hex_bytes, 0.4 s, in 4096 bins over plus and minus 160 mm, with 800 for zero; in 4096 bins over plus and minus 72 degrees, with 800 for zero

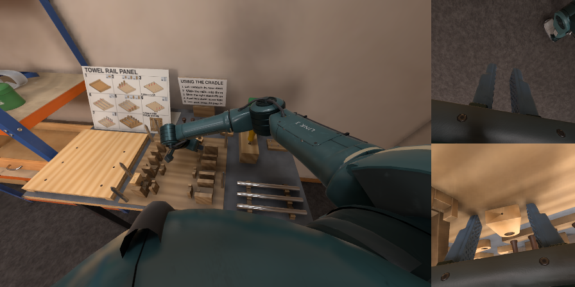R -96 502 442, 25 82 52, -90 -1 44, 60. L -481 362 21, 0 100 -1, 90 0 -43, 20. Base. Head -20 48. Camera 528, 0 74 67, 100 0 0

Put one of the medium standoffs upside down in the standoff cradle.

8097FF80A8037FC7FED1B800800800800800800D26800800800800800
